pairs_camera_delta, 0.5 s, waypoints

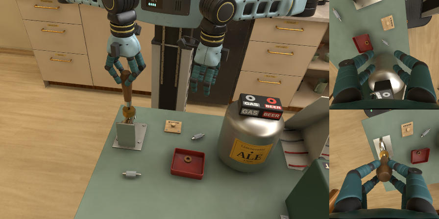R -111 -92 702, -4 76 65, 93 26 -25, 13, tips 19 -15 130, 19 15 130, -19 13 130, -19 -13 130. L 115 -73 716, -4 76 65, 41 -58 70, 41, tips 19 29 131, 19 -29 131, -19 -29 131, -19 29 131. Camera 1464, 4 -76 -65

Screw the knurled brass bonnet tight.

R: position x=-1 y=+1 z=+1 rotation rx=+0.0 ry=+2.8 rz=+2.2 grip=+17 thumb thumb_x=+0 thumb_y=-7 thumb_z=+1 index index_x=+0 index_y=+9 index_z=+0 middle middle_x=+0 middle_y=+11 middle_z=+0 ring ring_x=+0 ring_y=-10 ring_z=+1 | L: position x=+0 y=+0 z=+0 rotation rx=+0.1 ry=+0.1 rz=-0.2 grip=+1 index index_x=+0 index_y=+0 index_z=+0 middle middle_x=+0 middle_y=+0 middle_z=+0 ring ring_x=+0 ring_y=+0 ring_z=+0
